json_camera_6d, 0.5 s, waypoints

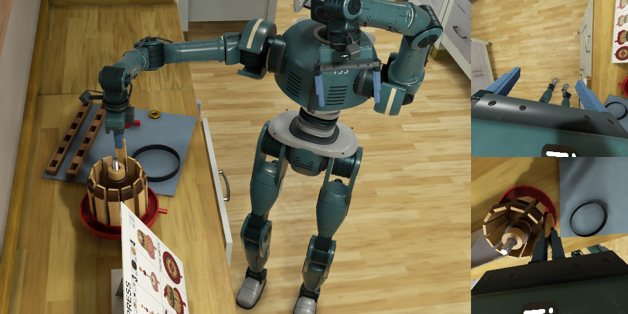R -319 -42 1626, -7 74 67, -2 -67 74, 9. L 252 -130 1315, 15 89 44, -97 5 23, 110. Base. Camera 2239, 7 -74 -67
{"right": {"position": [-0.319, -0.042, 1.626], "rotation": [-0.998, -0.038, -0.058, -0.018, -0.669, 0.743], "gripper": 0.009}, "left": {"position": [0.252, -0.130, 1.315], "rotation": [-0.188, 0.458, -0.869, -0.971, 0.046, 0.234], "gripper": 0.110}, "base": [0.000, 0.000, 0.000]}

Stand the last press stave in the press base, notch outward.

{"right": {"position": [-0.322, -0.027, 1.625], "rotation": [-0.997, -0.039, -0.061, -0.020, -0.669, 0.743], "gripper": 0.000}, "left": {"position": [0.252, -0.130, 1.315], "rotation": [-0.187, 0.458, -0.869, -0.971, 0.046, 0.234], "gripper": 0.110}, "base": [0.000, 0.000, 0.000]}
